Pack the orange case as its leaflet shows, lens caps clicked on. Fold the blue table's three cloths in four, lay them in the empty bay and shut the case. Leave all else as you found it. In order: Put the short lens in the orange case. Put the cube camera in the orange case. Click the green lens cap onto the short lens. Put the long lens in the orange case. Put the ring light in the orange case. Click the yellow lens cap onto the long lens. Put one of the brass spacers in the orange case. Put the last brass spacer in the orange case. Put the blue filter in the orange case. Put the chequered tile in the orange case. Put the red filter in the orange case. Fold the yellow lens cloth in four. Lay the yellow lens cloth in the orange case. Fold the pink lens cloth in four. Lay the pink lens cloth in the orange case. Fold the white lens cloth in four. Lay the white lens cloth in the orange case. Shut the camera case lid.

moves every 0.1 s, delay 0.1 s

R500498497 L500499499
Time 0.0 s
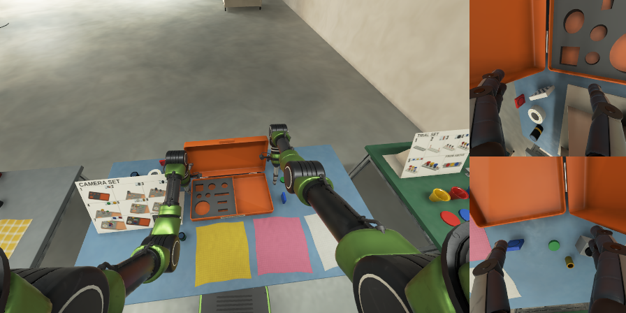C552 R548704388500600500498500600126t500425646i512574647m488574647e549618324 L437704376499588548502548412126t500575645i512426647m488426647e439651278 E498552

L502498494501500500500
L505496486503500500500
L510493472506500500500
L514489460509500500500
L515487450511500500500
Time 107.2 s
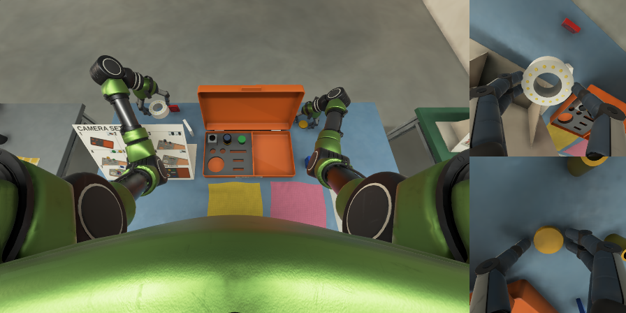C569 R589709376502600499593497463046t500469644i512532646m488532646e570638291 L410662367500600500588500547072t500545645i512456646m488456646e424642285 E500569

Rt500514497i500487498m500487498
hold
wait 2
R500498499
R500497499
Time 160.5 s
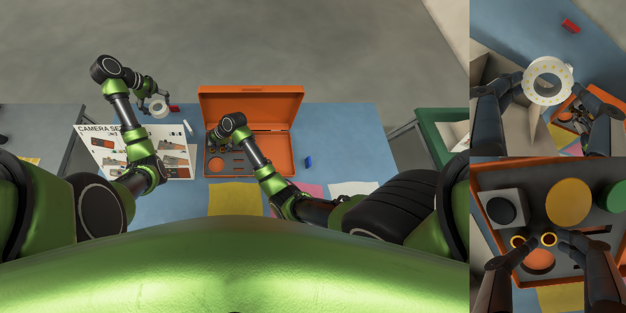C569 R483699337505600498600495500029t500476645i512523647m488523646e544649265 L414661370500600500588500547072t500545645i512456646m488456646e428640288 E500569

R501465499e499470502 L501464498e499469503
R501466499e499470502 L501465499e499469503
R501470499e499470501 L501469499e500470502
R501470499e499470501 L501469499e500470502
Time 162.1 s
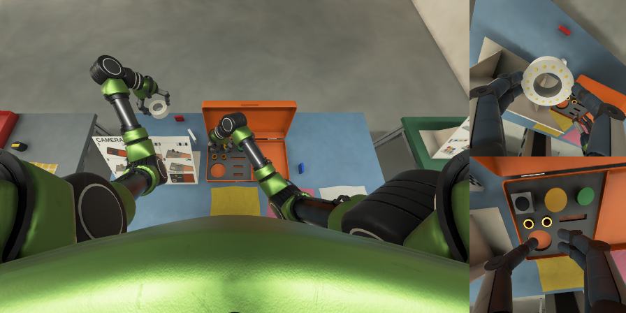C569 R485701341505600498600495499029t500476645i512523647m488523646e544652268 L416664374500600500589500546072t500545645i512456646m488456646e429643292 E500569

R521505497503486496500
R528508496504482495500t500499500i500501500m500501500
R533509495505478494500
R534510495506477494500
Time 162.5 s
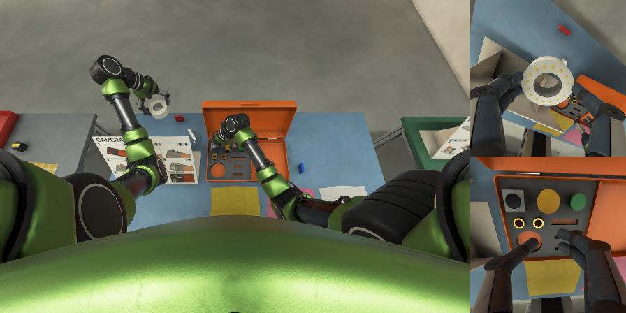C569 R491703340509600502599491513030t500476645i512523647m488523647e546652266 L416664374500600500589500546072t500545645i512456646m488456646e429643292 E500569

R535510495506476494500
R535510495506476494500t500499500i500501500m500501500
R535510494505476493500
R535510494505477493500 L503498498
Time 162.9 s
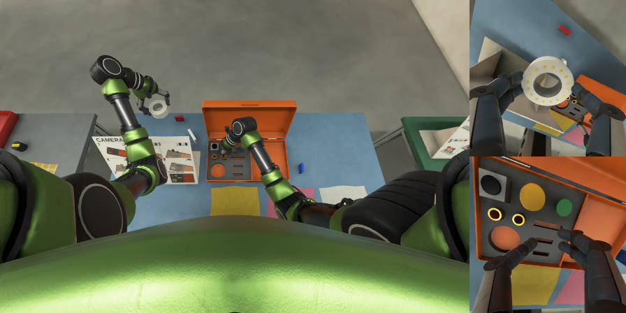C569 R503707339514598512590482540032t500475645i512524647m488524647e550654261 L416664374500600500589500546072t500545645i512456646m488456646e429643292 E500569

R535509494505477493500 L511498495
R535509493505477494500t500499500m500501500 L522497491500499500500
R534508493505476494500 L538496486500498500500
R534508491504476494500 L552495481500497500500
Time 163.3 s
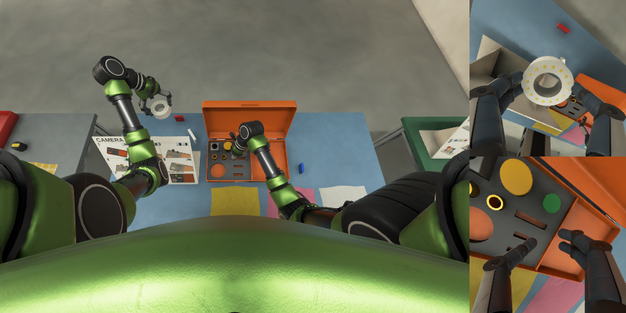C569 R514710337516596522576474560034t500474645i512524647m488525647e553654256 L421663373500600500588500547072t500545645i512456646m488456646e431644290 E500569

R533506491504476494500 L562494478500497500500
R533506490503476494500i500501500 L566494477500496500500
R532505490503476494500 L566496476500496500500
R531505489503476494500 L565498475500496500500
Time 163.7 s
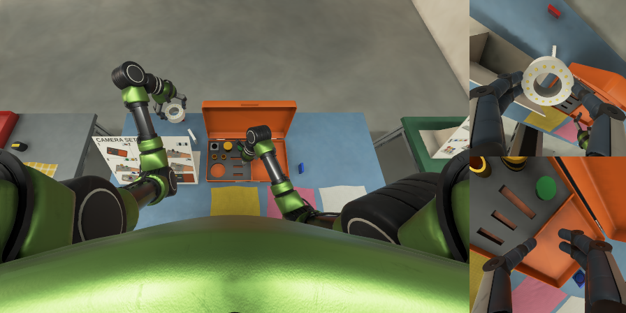C569 R522712336515595529559468574034t500474645i512525647m488525647e554654252 L438662367500600500587500550072t500545645i512456646m488456646e437648285 E500569

R531504488503476494500 L564503473500496500500
R530503488502476494500t500499500i500501500m500501500 L563508471500496500500
R530503487502476494500 L559516468500496499500
R529502487501475494500 L554524465500495499500
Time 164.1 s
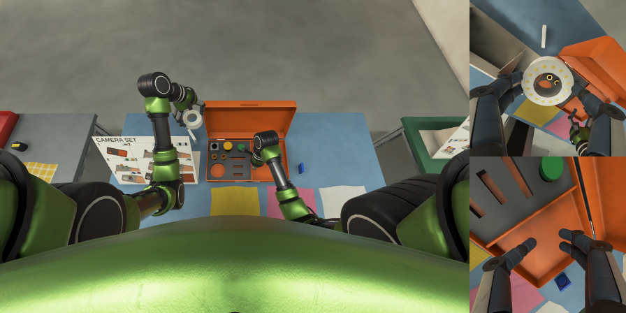C569 R532713332513593535536463586035t500473645i512526647m488526647e556654246 L457663359499600500584501554072t500545645i512456646m488456646e444651276 E500569

R528501485501475494500 L546533463500495499500
R527500485501475494500 L538540462500495500500
R527500484500476494500 L529547462500496500500
R527500485500476494500 L522552462500496500500
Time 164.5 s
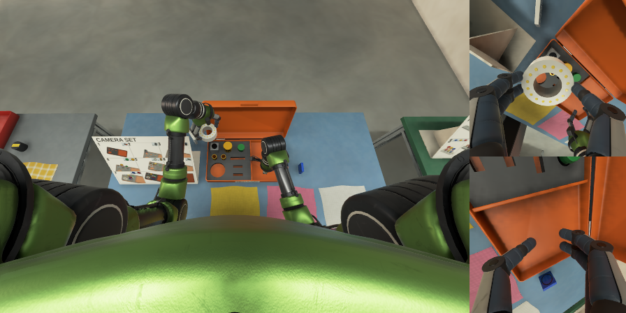C569 R540714329508592539509460591036t500473645i512526647m488526647e557654240 L471674348499600500581501558072t500545645i512456646m488456646e446654263 E500569

R527499486500476494500 L517555463500496499500
R526499487499476494500 L514557463501496499500
R526499489499476494500 L511558463501495500500
R526499490498476494500t500499500i500501500m500501500 L508558463501495500500
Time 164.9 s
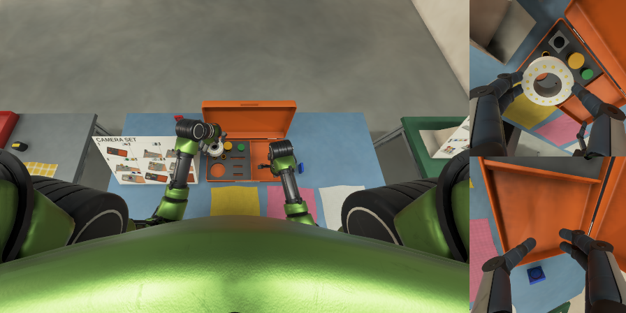C569 R549713325503592540483461590036t500473645i512526647m488526647e558653234 L477691337500600500579500562072t500545645i512456646m488456646e443654247 E500569

R527499491497476494500 L503557464501494500500
R527498492497476494500 L498554466502494501500
R526498493496475495500 L496548473501494501500
R526499494496475495500 L496541481501496501500
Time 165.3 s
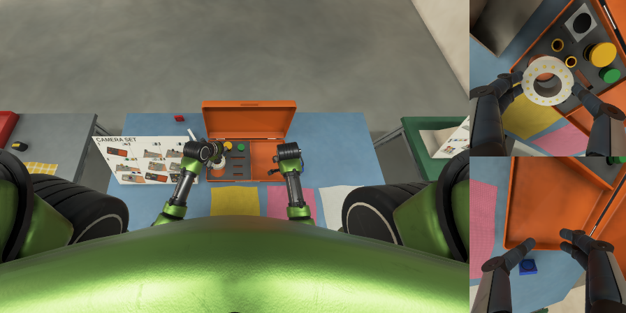C569 R558713322497593537455466582038t500472645i512527647m488527647e556652230 L478711326499600501574500567072t500545645i512456646m488456646e438652232 E500569

R526499495495476494500 L497533489501497500500
R526499497495476494500 L499526495
R526498498494477494500 L500520498
R526498500494477494500 L500514499
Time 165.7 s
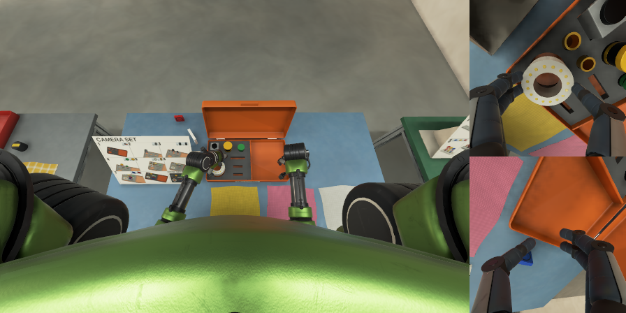C569 R566713321493595531433473569038t500472645i512527647m488527647e554652230 L477720324499600501572500569072t500545645i512456646m488456646e437652230 E500569

R526498501493477494500 L500509499
R526498503493477494500i500501500m500501500
R526498504492477494500
R526498505492477494500
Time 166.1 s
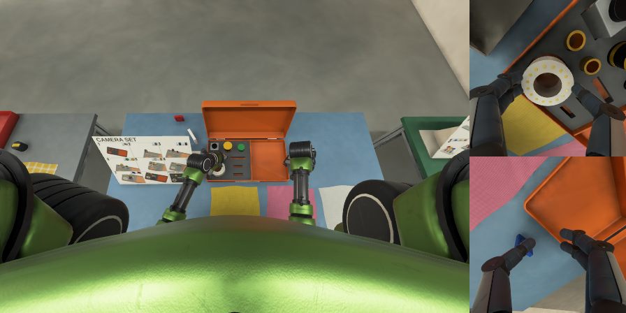C569 R574713322492597521416482552038t500472645i512527647m488527647e553653233 L477723323499600502572500569072t500545645i512456646m488456646e437652230 E500569

R526498505492477493500
R525498505492477493500
R525498506492477493500
R524498505492477494500t500499500
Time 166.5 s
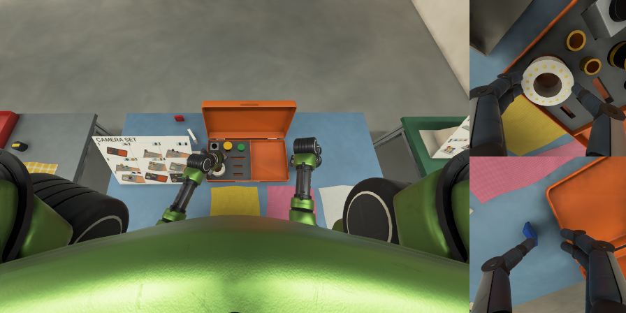C569 R581712323494599512406490533039t500472645i512528647m488528647e552653237 L477723323499600502572500569072t500545645i512456646m488456646e437652230 E500569

R525499506492477494500
R524500505492478494500
R518505504494483495500
R511509502
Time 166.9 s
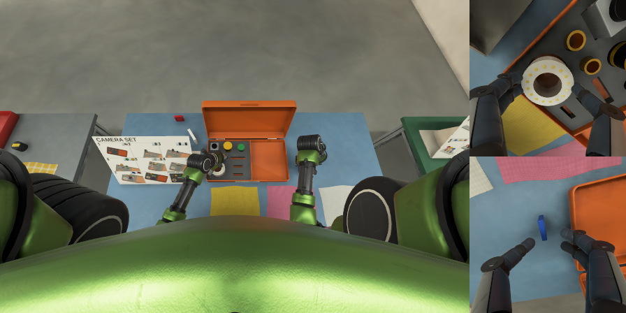C569 R589713325499600501400499507039t500471645i512528647m488528647e553654241 L477723323499600502572500569072t500545645i512456646m488456646e437652230 E500569

R505508500
hold
hold
hold
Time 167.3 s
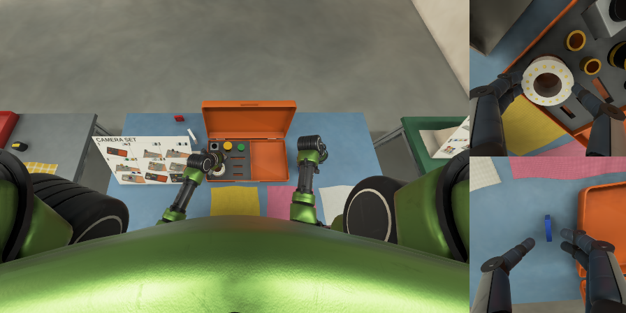C569 R591715325500600500400500504040t500471645i512528647m488528647e553654242 L477723323499600502572500569072t500545645i512456646m488456646e437652230 E500569

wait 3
R499500500
hold
hold
R499499499
hold
hold
L499500499
L499502500
L499503500
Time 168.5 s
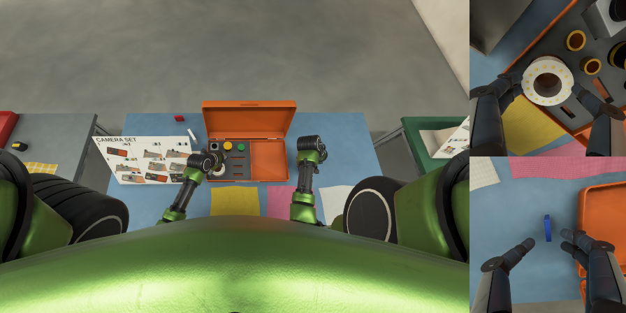C569 R590715325500600500400500504040t500471645i512528647m488528647e553654242 L477723323499600502572500569072t500545645i512456646m488456646e437652230 E500569

L499504500
hold
hold
hold
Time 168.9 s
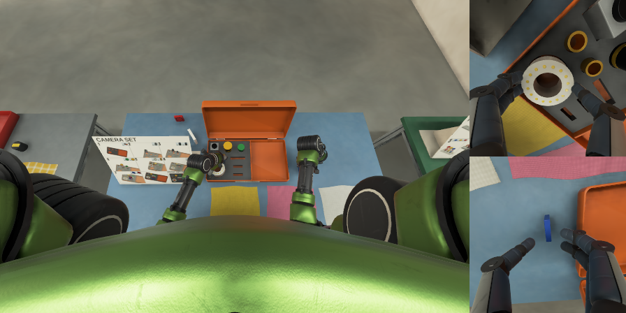C569 R590715325500600500400500504040t500471645i512528647m488528647e553654242 L477724324499600502572500569072t500545645i512456646m488456646e437652230 E500569

hold
L500500499
L500501499
L499502499
L499503500
L499503500
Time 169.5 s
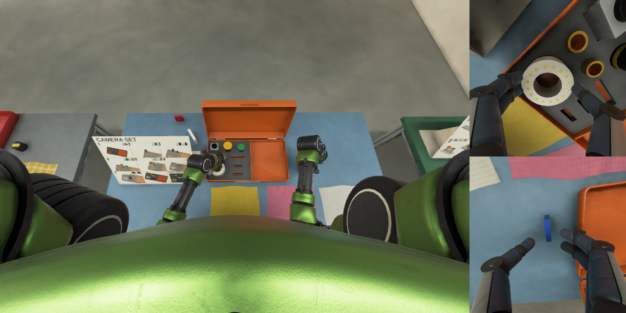C569 R590715325500600500400500504040t500471645i512528647m488528647e553654242 L477725324499600502572500569072t500545645i512456646m488456646e437652231 E500569

L500503499
L500502499
L500502499
hold
